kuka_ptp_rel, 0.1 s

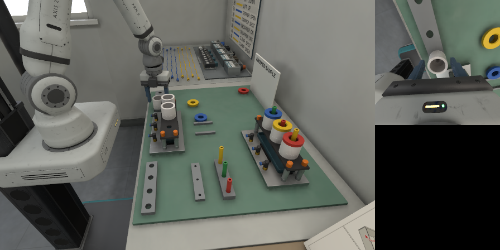R joints -41 20 136 0 24 -38, 331 234 878, 0 0 -100, 98 -19 0, 65. Torso joints 488. Base. Camera 416 -538 1302, 4 80 -59, 100 -7 -3

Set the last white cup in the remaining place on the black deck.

GRIP(43.3)
